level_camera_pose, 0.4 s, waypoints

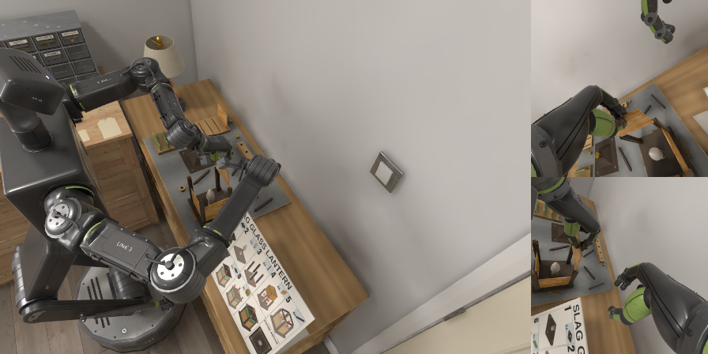R 41 787 593, -1 100 1, 18 -1 98, 41, tips 15 19 124, 24 75 126, 6 75 125, -10 41 66, -22 39 59. L -80 852 722, 8 100 5, -82 9 -57, 0, tips 15 -40 124, 25 -52 126, 7 -54 125, -10 -40 61, -20 -38 55. Base. Camera 1130, 6 78 62, 100 -8 0
R510697398499600501518499598041t500500500i500500500m500500500r500500500l500500500 L480713431508600505418509443000t500500500i500500500m500500500r500500500l500500500 B500500500

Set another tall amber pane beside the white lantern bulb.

Ri500501500l501500499 L480715431508600505418509443000t502482493i497509496m499507497r500500501l500499501
